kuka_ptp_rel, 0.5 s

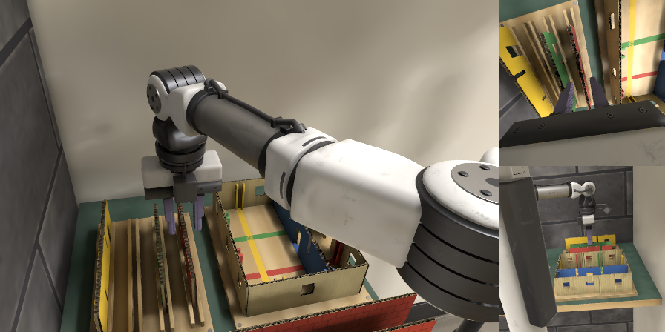R joints -56 92 93 97 -91 -87 22, 764 72 103, 0 0 -100, -89 -45 0, 30. Torso joints 612. Base. Camera 595 505 521, 13 -83 -55, -98 -20 6

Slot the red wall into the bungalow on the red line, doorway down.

PTP_REL {A1 -0.32, A2 -3.47, A3 2.62, A4 0.28, A5 4.03, A6 2.72, A7 -0.22}
